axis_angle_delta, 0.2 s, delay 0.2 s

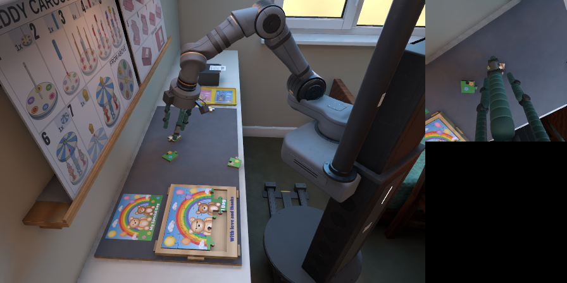R 445 422 54, 25 16 -95, 88 -45 16, 57. Base. Camera -301 779 633, 64 -46 -61, -58 -82 1

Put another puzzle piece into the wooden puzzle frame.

position: 0.5 0.3 -0.9; rotation: -0.39 0.43 0.81 24.7
base: 0.0 0.0 0.0
